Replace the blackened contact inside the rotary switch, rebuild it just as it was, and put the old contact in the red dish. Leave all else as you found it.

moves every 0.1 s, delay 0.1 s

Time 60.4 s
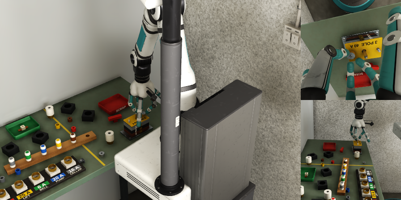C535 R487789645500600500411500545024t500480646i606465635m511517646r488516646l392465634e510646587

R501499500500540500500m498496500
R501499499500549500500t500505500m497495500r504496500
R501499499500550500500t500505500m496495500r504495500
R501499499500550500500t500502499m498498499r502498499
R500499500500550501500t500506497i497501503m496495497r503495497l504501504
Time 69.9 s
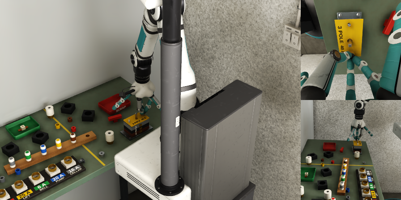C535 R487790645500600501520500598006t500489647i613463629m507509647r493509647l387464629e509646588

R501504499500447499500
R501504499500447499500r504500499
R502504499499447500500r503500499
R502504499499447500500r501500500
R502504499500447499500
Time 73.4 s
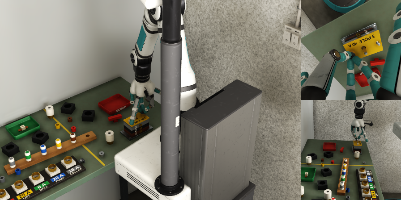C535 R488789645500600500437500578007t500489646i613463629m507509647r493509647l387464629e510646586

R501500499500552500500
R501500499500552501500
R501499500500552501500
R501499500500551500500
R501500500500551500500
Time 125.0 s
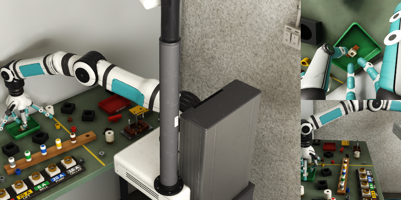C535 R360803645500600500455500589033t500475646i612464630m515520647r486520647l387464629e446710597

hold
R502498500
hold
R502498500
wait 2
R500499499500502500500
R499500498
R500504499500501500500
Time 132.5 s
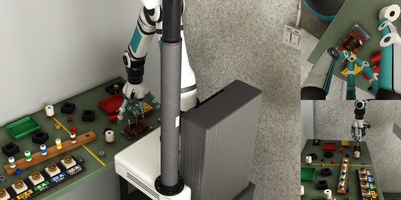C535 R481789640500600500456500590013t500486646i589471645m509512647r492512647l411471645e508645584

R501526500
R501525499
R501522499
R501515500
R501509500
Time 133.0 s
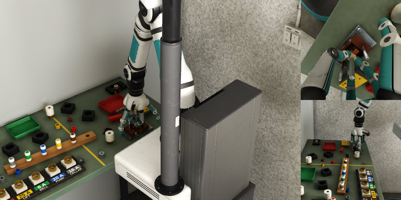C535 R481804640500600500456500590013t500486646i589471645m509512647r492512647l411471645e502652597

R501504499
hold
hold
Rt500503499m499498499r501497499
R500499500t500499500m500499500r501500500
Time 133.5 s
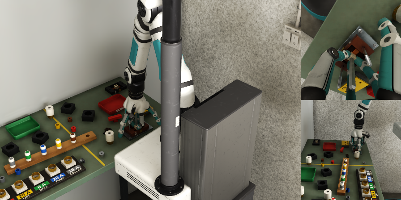C535 R481805640500600500456500590013t500486646i589471645m509512646r492512647l411471645e501653597

R500498500m500501500r500501500
R501498499m501501500r499501500
R501497499t500499500m501502500
R501495500r499501500
R501495500t500495500i502499499m503505500r497504500l498499499
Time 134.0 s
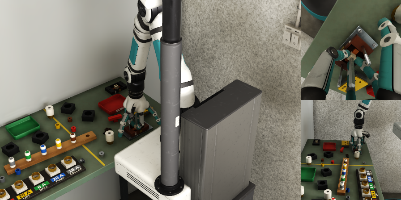C535 R481804640500600500455500590017t500483646i589471645m510513647r491513647l411471645e502652596

R501493499t500491500i512496493m505508500r495507500l488496493
R501484499t500489500i516495491m507509500r493509500l483494489
R501473499t500488500i518494488m507509500r492510500l483494488
R501465499t500488500i512496491m507509500r492510500l488496491
R501462500t500488500i508497493m507510500r493510500l492497493
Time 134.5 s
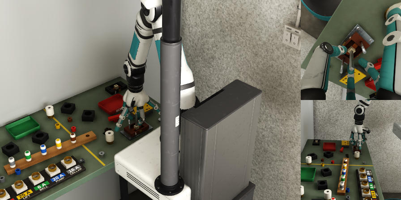C535 R481795640500600500455500590042t500470646i606466635m517523646r483523647l394465635e505648591

R500468502t500488500i505498495m507510500r493510500
R499477505500499500500t500489500m507510500r493510500l497499497
R496488515t500492500m506508500r494508500
R492496528500498500500i501500499
R488502540500497500500
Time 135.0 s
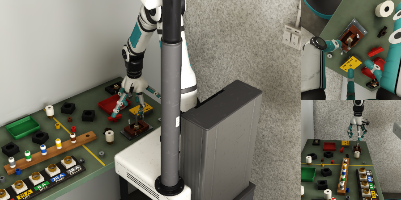C535 R479782647500600500454500589076t500454646i612463629m527537646r473537647l388463629e508645584

R485506549500496500500
R483509553500496500500
R482510555500496500500
R483510556501496501500
R483511556501495501500
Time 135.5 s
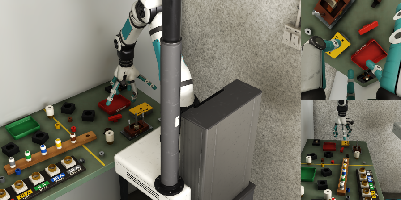C535 R470787673500600499448501585078t500453646i612463629m528538646r472538647l388463629e501655601

R483512555501495500500
R482513555501496500500
R482514555501496501500
R483515553501496501500
R485515547501497500500
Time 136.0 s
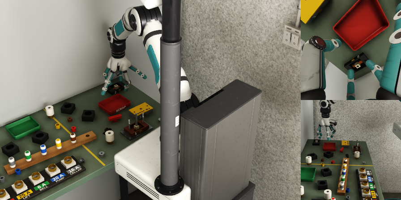C535 R460795704500600499441501580078t500453646i612463629m528538646r472538647l388463629e494677622

R488514539501497500500
R492513527
R495512515
R498506506
R500501501501499500500
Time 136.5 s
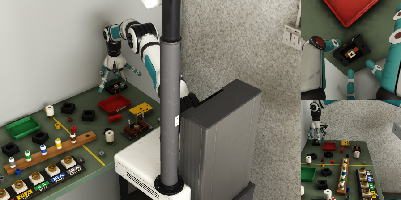C535 R454803720500600499438501578078t500453646i612464629m528538646r472538647l388463629e490700633

hold
hold
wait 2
R500498499
hold
hold
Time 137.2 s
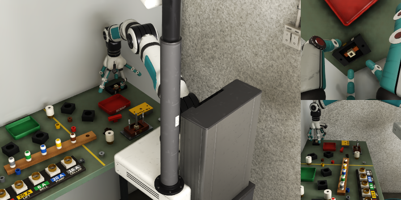C535 R454802721500600500437500578078t500453646i612464629m528538646r472538647l388463629e490701633

hold
R499499498
R498501498
R499505499
R500510499
R501510499
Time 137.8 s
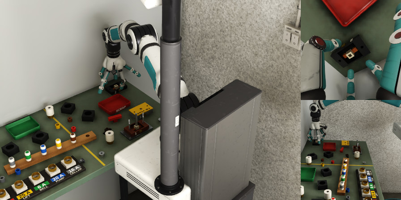C535 R454805720500600500437500578078t500453646i612464629m528538646r472538647l388463629e489702634

R501508499
R501507499
R500507499
hold
hold
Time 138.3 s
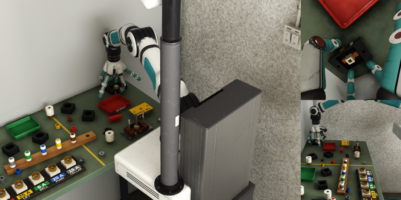C535 R454809720500600500437500578078t500453646i612464629m528538646r472538647l388463629e489705634

hold
Rt500503500m498498500r502497500
Rt500507500m496495500r504495500
Rt500510500m494492500r506492500
Rt500505500m498497500r502497500
Rt500503499i499500501m498497499r503497499l501501501
Rt500506498i497501503m497495498r504495498l503501503
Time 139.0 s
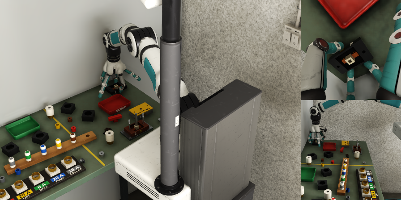C535 R454809720500600500437500578063t500461647i612464629m523532646r476532647l388463629e489705634

Rt500508497i494502505m495494498r505493498l506502505
R501499499i494502505l506502505
R501495499t500508498i494502505l506502505
R501487499i494502505m498495499l506502505
R502479495i494502504r503494498l506502504
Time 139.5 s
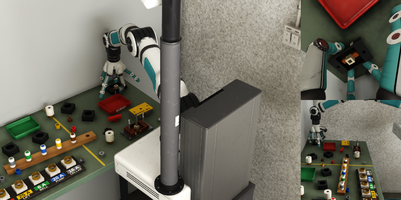C535 R454809720500600500437500578060t500463646i606465634m521531646r478531646l394466635e489704634

R504475487i494502504m498494499l506502504
R508474475i494502504r503493498l506502504
R512474463i493502504l507502504
R515476453i493502504l507502504
R517478448i493502504l507502504
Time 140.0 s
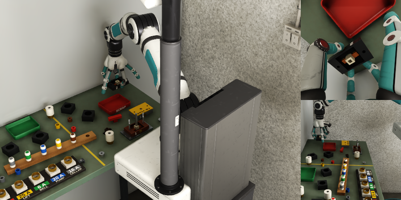C535 R457797710500600500437500578059t500462646i597468641m522531646r478531646l403468641e492685627

R518480446i494502503l506502503
R518482445
R519484444
R519486444
R519487444
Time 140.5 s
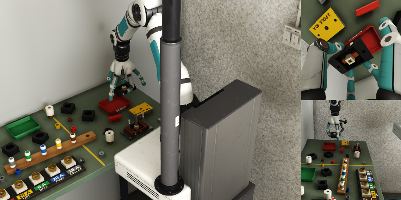C535 R467786681500600501437499578059t500462646i589471645m522531646r478531646l411471645e499660607

R519488444r502493498
R518490445
R517492448
R515495456
R512499466
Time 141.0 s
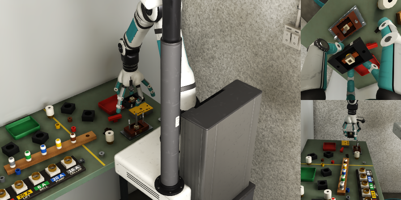C535 R477781650500600501437499578059t500462646i589471645m522530646r478531646l411471645e507646585

R508504478
R504509490
R502510498
R501506500m499494498r502493498
hold
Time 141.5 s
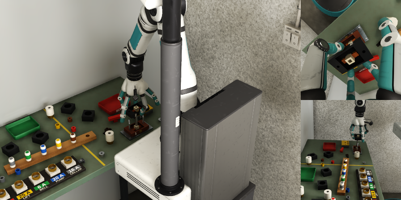C535 R480784640500600500437500578059t500462646i589471645m522530646r478531646l411471645e509644580

hold
R500500500
R499502500
R500505500
R501507500
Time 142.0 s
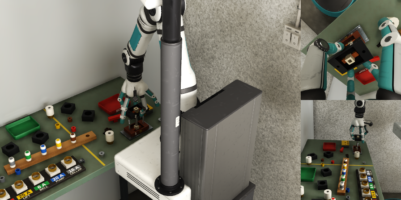C535 R480785640500600500437500578059t500462646i589471645m522530646r477530646l411471645e508644582

R501509500
R501509500
R500508500r501493498
R501507499
R501504500
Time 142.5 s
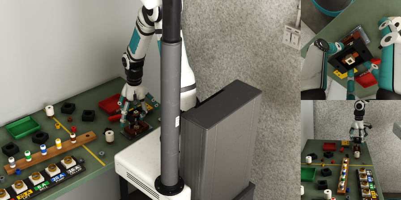C535 R480790640500600500437500578059t500462646i589471645m522530646r477530646l411471645e507646585

hold
hold
R501499499
R501501499
R501509499
R501518499
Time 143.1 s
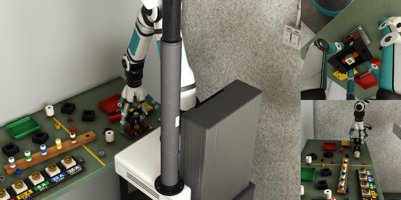C535 R480792640500600500437500578059t500462646i589471645m522530646r477530646l411471645e506647588

R501522500
R501521500
R501515500
R501509499
R501504499
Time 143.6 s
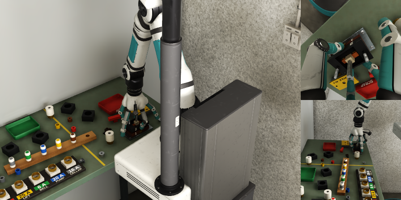C535 R480802640500600500437501578059t500462646i589471645m522530646r477530646l411471645e502651595

Rt500509497m500494499r501494499
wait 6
R501500500t500504498m500497499r500497499
Rt500499500m500499500r500499500
Rm500501500r500501500
Rm501501500r499501500
Rt500499500m501501500r499501500
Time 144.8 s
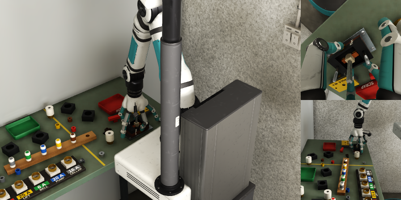C535 R480803640500600500437500578063t500460646i589471645m523531646r476532646l411471645e502652596

Rm502501500r498501500
Rt500495500i502500499m503504500r497504500l498500499
R501499499t500493500i511496494m505507500r495507500l489496494
R501497499i516495491l484495491
R501493500t500496500r498504500
R501485500i512496491l488496491
R501477501i509497492l491497492
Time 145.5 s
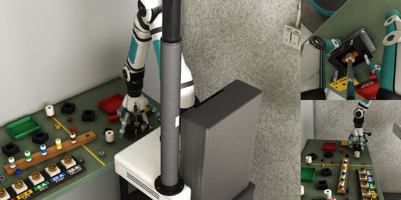C535 R480802640500600500437500578078t500453646i603466637m528538646r472538647l397467638e502651595

R502472506i507498494l493498494
R504471516
R506477531i502499498l498499498
R507487544
R508500549l499500499
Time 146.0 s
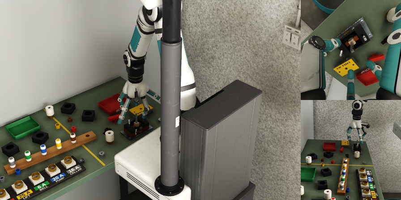C535 R481788650500600500437500578079t500452646i612463630m528538646r472538647l388464630e507648591

R508512548
R507522537
R505526524
R502523511
R501517503
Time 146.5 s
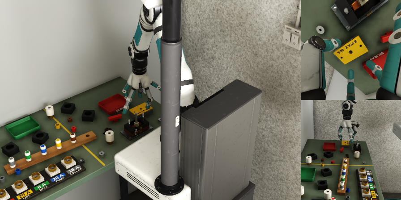C535 R484796670500600499437501578079t500452646i612463629m528538646r472538647l387464629e505657606

R501509500
hold
hold
hold
hold
R499500499
